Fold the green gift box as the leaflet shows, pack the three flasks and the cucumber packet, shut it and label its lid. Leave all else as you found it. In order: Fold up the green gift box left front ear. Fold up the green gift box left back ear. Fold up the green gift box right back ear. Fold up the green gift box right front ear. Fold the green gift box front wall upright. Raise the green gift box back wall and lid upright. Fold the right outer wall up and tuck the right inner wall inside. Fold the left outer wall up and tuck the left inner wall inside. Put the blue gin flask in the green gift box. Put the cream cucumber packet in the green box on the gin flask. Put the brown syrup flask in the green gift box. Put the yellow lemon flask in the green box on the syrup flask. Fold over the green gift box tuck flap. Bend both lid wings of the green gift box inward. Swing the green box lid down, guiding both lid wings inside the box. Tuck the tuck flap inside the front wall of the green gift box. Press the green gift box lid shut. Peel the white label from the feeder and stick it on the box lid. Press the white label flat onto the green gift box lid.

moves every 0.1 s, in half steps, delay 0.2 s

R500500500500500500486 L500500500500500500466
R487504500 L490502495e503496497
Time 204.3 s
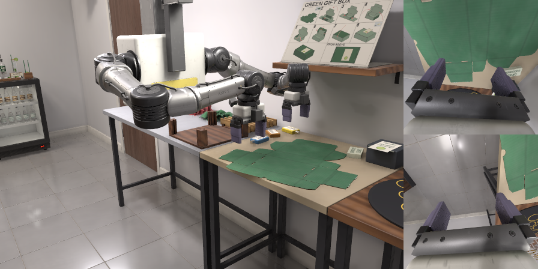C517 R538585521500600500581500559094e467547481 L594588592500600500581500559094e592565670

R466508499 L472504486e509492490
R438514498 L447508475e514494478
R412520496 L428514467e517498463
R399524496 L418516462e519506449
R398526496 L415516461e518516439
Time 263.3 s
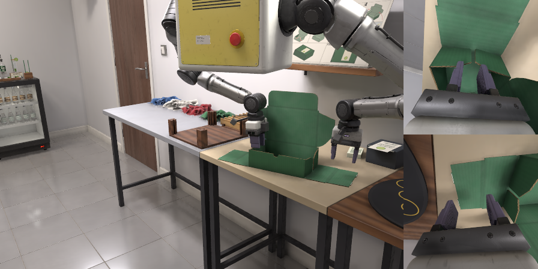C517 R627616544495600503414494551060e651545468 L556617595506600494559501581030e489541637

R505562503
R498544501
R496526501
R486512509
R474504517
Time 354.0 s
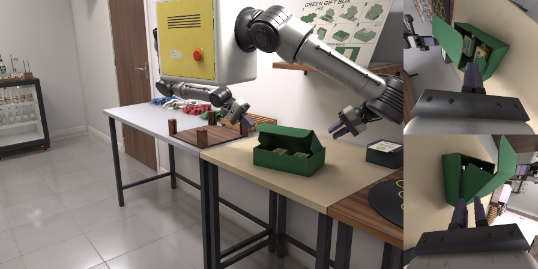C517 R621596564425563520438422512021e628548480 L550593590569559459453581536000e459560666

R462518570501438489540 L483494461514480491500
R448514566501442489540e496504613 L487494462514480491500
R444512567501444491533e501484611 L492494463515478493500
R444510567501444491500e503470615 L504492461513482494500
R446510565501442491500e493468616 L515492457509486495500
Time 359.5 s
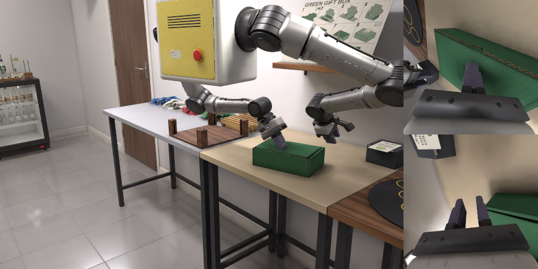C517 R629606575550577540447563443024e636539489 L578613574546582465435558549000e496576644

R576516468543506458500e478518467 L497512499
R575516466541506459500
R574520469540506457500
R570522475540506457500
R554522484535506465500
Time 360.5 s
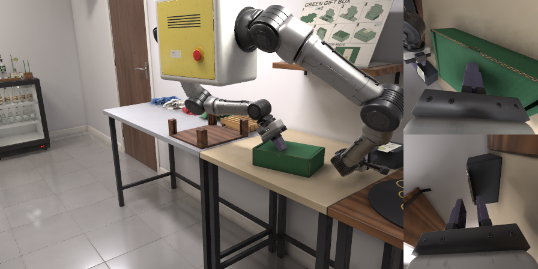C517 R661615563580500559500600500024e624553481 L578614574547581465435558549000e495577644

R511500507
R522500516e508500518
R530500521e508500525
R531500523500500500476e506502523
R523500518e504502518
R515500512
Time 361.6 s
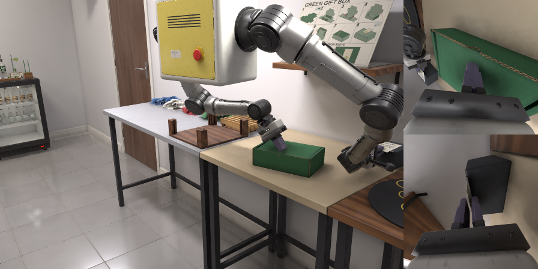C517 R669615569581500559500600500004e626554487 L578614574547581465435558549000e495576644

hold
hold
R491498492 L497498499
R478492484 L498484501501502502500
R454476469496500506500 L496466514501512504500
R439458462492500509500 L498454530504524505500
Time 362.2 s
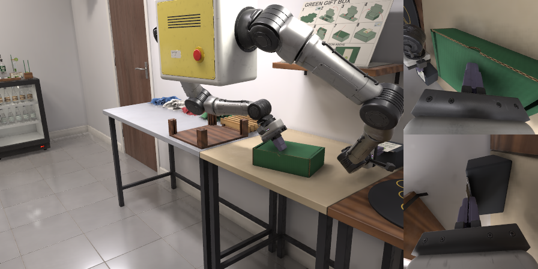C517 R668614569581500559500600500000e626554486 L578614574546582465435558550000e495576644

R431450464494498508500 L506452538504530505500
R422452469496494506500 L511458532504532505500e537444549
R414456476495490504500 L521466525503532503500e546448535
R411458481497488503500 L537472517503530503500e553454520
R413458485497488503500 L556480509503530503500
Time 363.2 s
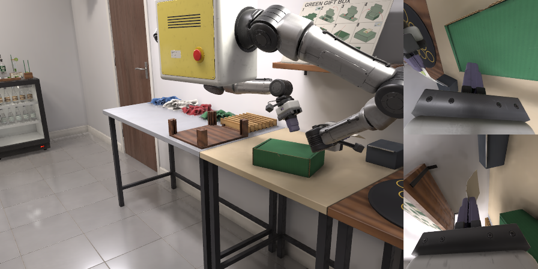C517 R627593555572513568491599490000e625540465 L593598583521586454463551578000e518556655

R404520528495488504500 L500500500
R408528533497488503500
R411536536497488503500
R417538536497490503500e474562547
R431540534497492503500
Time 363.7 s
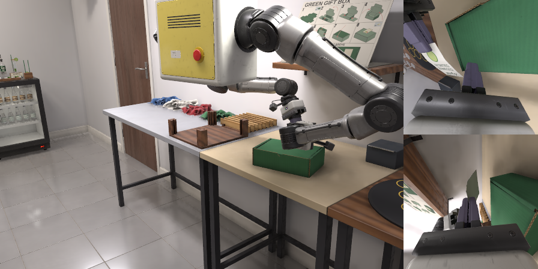C517 R601595561564518575488598486000e620552470 L595598583519586454466550580000e521555654

R447540530
R463534523
R476524516
R490512508
hold
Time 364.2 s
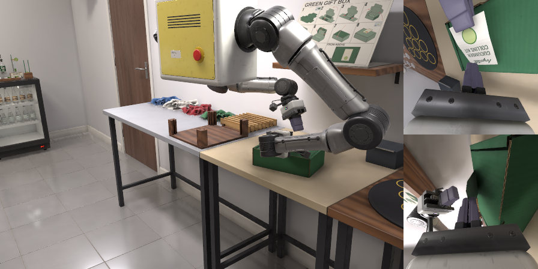C517 R584605569559521578488598483000e612567481 L595598583519586454466550580000e521555654

hold
hold
hold
R499510498 L501524504
R497520497 L504548505500502500500
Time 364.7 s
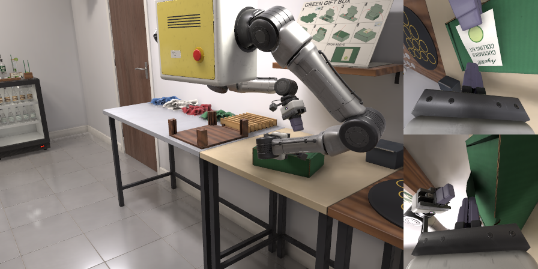C517 R583607570559521578487598483000e611568482 L595598583519586454466550580000e521555654

R496520495 L503556501
R499514498 L500552500
R502508499 L500542500
L500530500
L500522500
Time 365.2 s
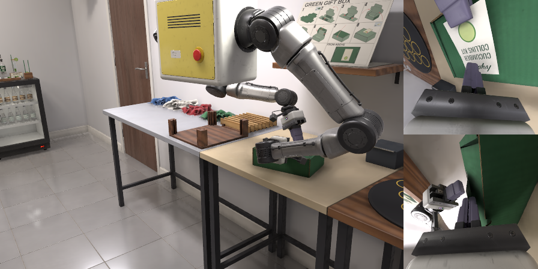C517 R582611570559521578487598483000e610569482 L595610584519586453467550580000e519559651

R500500500500500500512 L500518500
L500512500
hold
hold
hold
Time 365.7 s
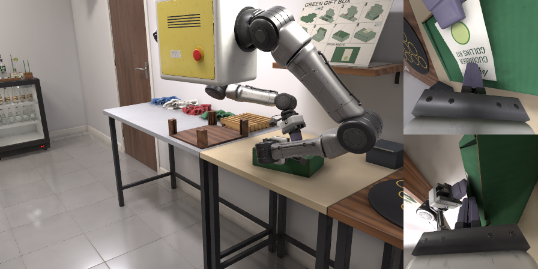C517 R582611570559521578487598483006e610569482 L595614584519586453467551580000e518561649

hold
hold
R497496497
R492492490
R483490474e499498490
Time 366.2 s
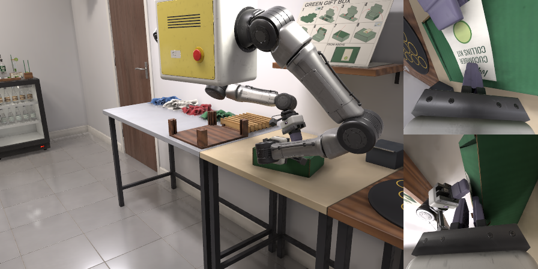C517 R582611570559521578487598483012e610569482 L595614584519586453467551580000e518561649

R478488461500500500540e498494482 L499508498
R492472444499500503540e508474460 L492498488
R515458432498500507540e524448439 L482488477
R548462435496498514540e542422435 L475492462
R571474449492498522540e549404439 L475504464
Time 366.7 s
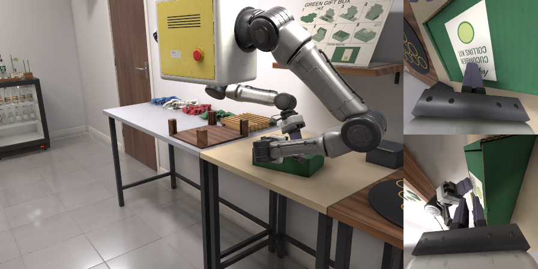C517 R579606559559523578486597482012e610567477 L594613583519586454467550580000e518561649

R585478457491498524540e546392442 L484512478
R585480457491498524540 L493514492
R584482455491498524540 L497512497
R580484456493498523540
R564486464494498519534 L497512499501500502500
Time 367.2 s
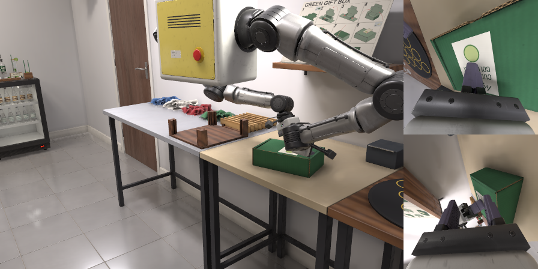C517 R599599546551539577467591475055e621540460 L590614577520586453467550580000e517563648

R546490474494500515500 L496508495
R523494486 L489496487
R507498496 L478486473e503498501
L471494465
L474504467
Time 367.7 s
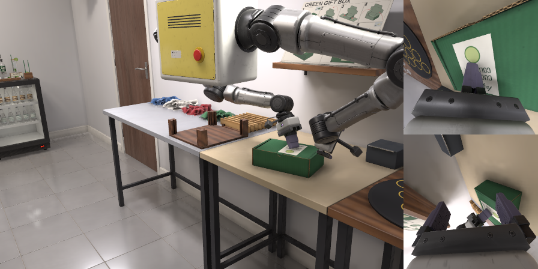C517 R612596538545549575455585471094e622520450 L589613575519587454467550580000e517563648

L484512476
L492514488
L499512498
R500500500 L500512500
hold
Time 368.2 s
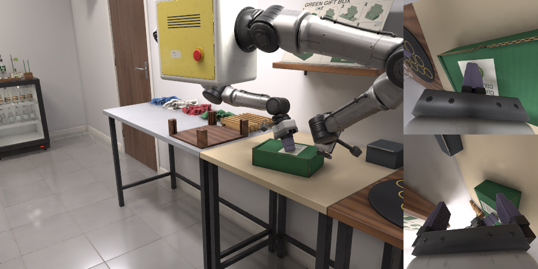C517 R612596539545549575456585471094e622520450 L584614569519586454467550580000e516565646

L500508500
L500496500
L495480504501498502540
L476458523503494501540
L456448546504488501540
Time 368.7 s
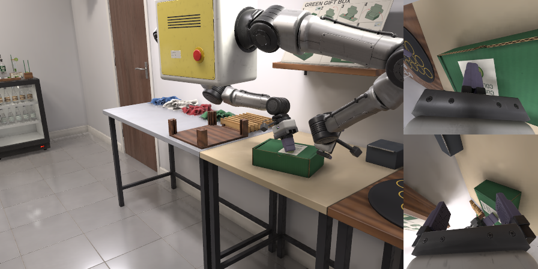C517 R612596538545549575456585471094e622520450 L584613569519587454467550580000e516566646

L443454561505484503540
L438464565503482503540e435478558
L438476565501484502540e426480556
L436484568500484500540e415482549
L432490567500484500540e408482546
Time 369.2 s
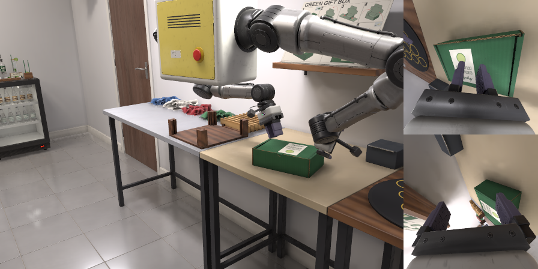C517 R612596538545549575456585471094e622520450 L571602583524588459456547576031e504561658

L431490565500484500540e406476540
L434490567500484500540
L438490565500484500532
L448492553501486502500
L464494537500490500500
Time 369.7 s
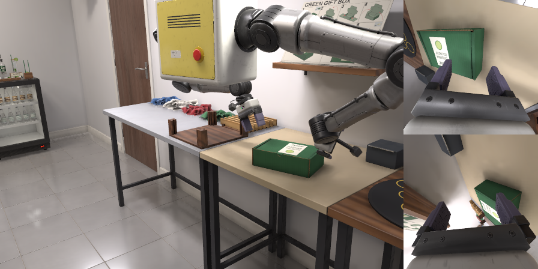C517 R612596538545549575456585471094e622520450 L553598601530588464445547569076e479555670

L483498518
L494500506
hold
hold
L521504493500504500460
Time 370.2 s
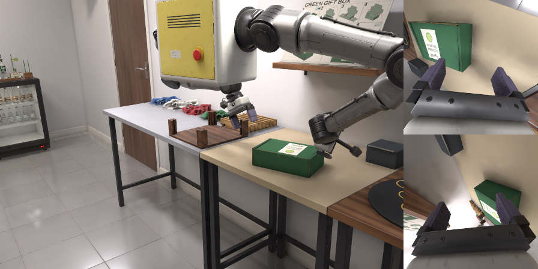C517 R612596538545549575456585471094e622520450 L546597608532588465441547565094e466550673

L545506483498510501460
L573508471498516501460
L590510466497520499460e604514484
L595510462497520499460e609510478
L595510462499520498460e606508471
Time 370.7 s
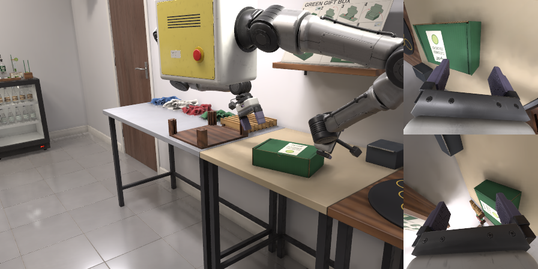C517 R612596538545549575456585471094e622520450 L557599604529588462447548570076e476553672

L594514460499522498460
L592518461497520499460
L582524460497516499460
L570530462499512498465
L557536462499508498500
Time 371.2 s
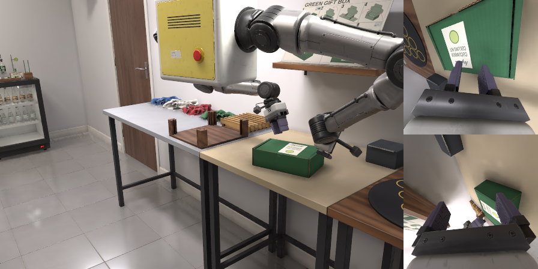C517 R612596538545549575456585471094e622520450 L583603593521587455461550578031e505556663

L549538464500506500500
L529532480
L508524493
L498520501
L499516503
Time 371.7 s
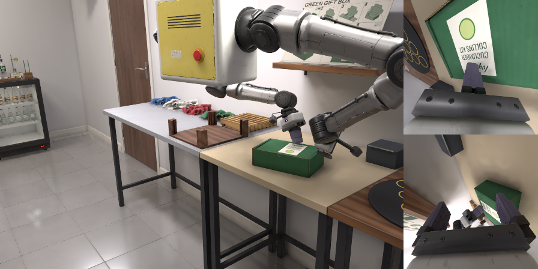C517 R612596538545549575456585471094e622520450 L595612584519587454466550580000e519559651

L501512502
L501514502
hold
hold
hold
L500496500e506492504
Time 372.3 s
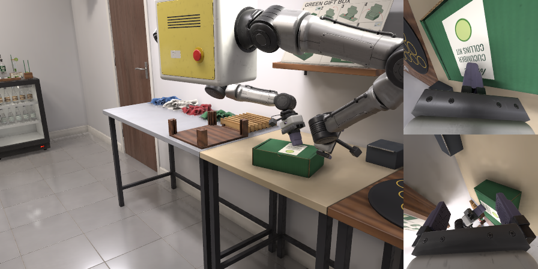C517 R612596538545549575456585471094e622520450 L595614585519586453467550580000e518560650

L495480504503500501540
L470462518503494501540
L443452536503488501540
L426456544505486503540
L421464541503484503540
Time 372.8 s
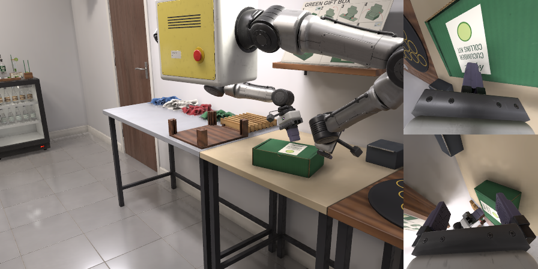C517 R612596538545549575456585471094e622520450 L591608587520587455464549579000e517558653

L420474537501482502540
L415484537500482500540e413490542
L413488536500484500540
L413490536500484500540
L413490536500482500540
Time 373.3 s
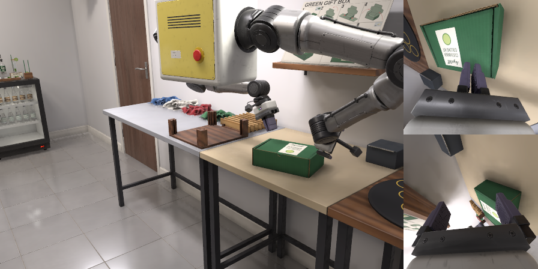C517 R612596538545549575456585471094e622520450 L566600599527588461450547573016e491554669

L417490534500484500540
L432492529500488500540
L452494520500490500540
L476498510500494500540
L494500502500498500533
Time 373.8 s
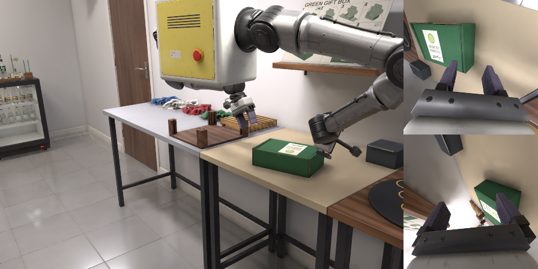C517 R612596538545549575455585471094e622520450 L548598607532588465441547566057e470551673

hold
hold
hold
L518502492504498505460
L542506482508496510460e568518490
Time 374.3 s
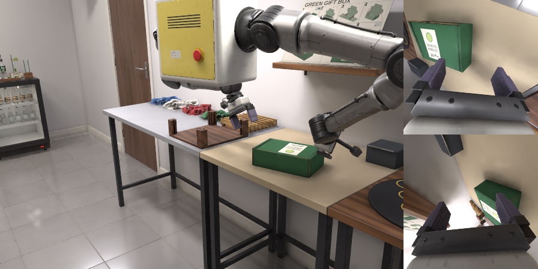C517 R612596538545549575456585471094e622520450 L546597608532588466440547565094e466550674

L570510470513492513460e604526478
L587514463516490516500e627528464
L592514459518488517460e636524452
L592512459519488519500
L590512461519488519500
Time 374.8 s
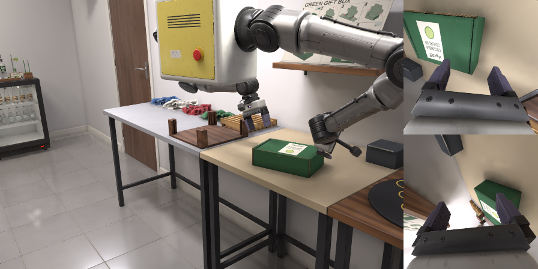C517 R612596538545549575456585471094e622520450 L562600601524594477432533565073e487556669

L588516462518488517500
L582524462518492515500
L573534465516494516500
L561542469513498515500
L551544475510500511500e559496438
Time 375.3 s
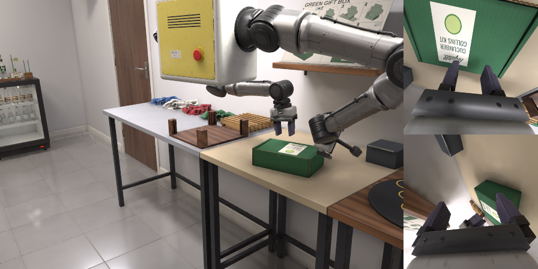C517 R612596538545549575456585471094e622520450 L586605590509599495422510561046e520558651

L531536485506500506500
L509526497
L498520501
L498514501
L498512501
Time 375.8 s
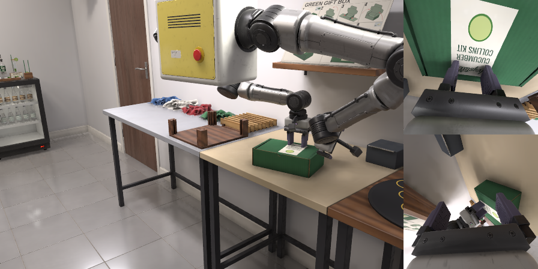C517 R612596538545549575456585471094e622520450 L595614586501600502421500561046e532558637

hold
L498514501
L497512499
L490500489
L480492477
L473494465
L473502465
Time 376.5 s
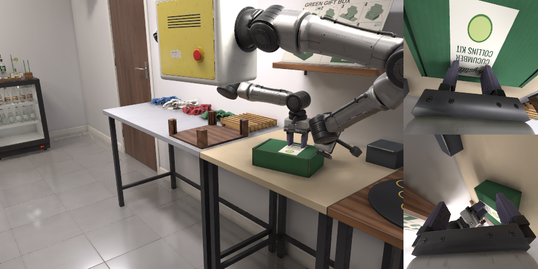C517 R612596539545549575456585471094e622520450 L594615585502600502421500561046e532559637

L482512477
L490516489
L497512497
hold
hold
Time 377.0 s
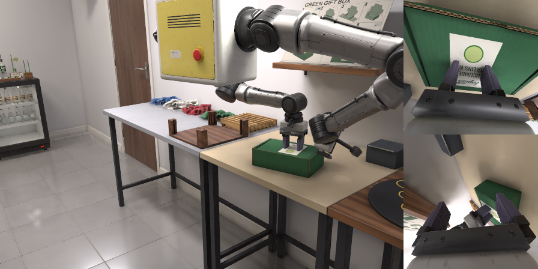C517 R612596539545549575456585471094e622520450 L589615579502600502421500561046e530562635

L496512495
L489500487
L479492475e501500497
L474492467e502504493
L476502466e498510488
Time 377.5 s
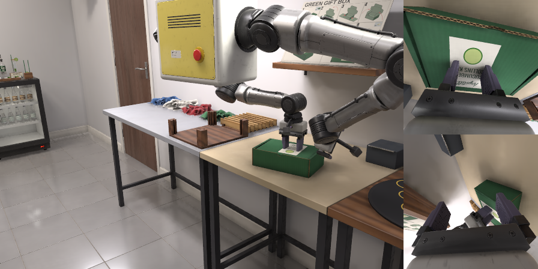C517 R612596538545549575456585471094e622520450 L587615577502600502421500561046e530562634

L482512477
L490516491
L497512499
hold
hold
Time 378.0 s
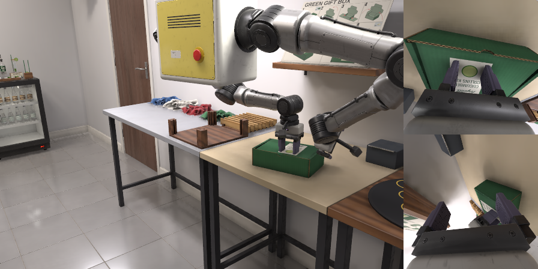C517 R612596539545549575456585471094e622520450 L583615571502600502421500561046e530564632

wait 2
L497498499500500500540
L494480502498500501540
L477456520492504496540
L460444543486508490540
L445448556483508487540e435486589
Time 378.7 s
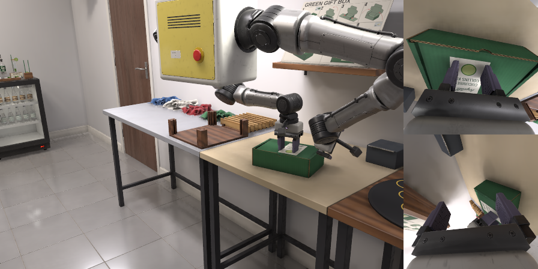C517 R612596538545549575456585471094e622520450 L582612571502600501421501561046e530564633

L439456558482508485538
L437470563484508482500
L436484566484508482500
L434490568482508483500
L436490568482508483500e379472566
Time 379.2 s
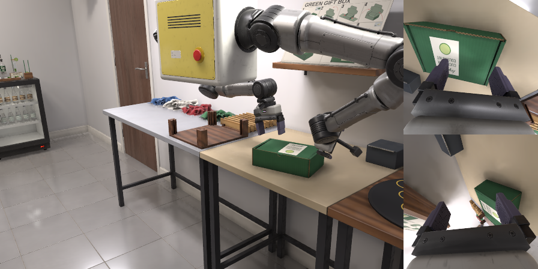C517 R612596538545549575456585471094e622520450 L566601587516598485428522566087e511561655

L436490566484508482500e377462560
L438490565484508484500
L448492553487506487500
L464496537490504491500
L483498518
